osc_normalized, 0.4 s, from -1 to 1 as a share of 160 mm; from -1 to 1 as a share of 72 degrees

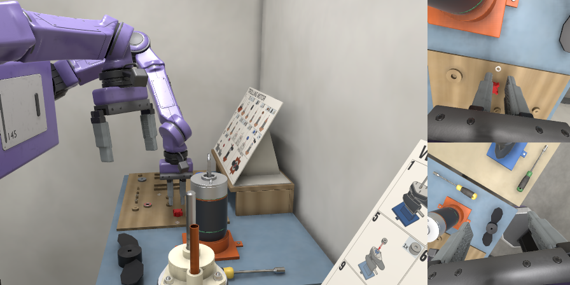R 413 -146 335, 13 -11 -98, -63 -77 0, 94. L 457 178 86, 0 0 -100, -98 -18 0, 24. Base. Camera 598 -827 535, -3 97 -26, 100 3 0

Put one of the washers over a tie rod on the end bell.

[0.000, 0.000, 0.000, 0.000, 0.000, 0.000, -1.00, -0.002, 0.002, -0.129, 0.000, 0.000, 0.000, 0.50, 0.000, 0.000, 0.000]
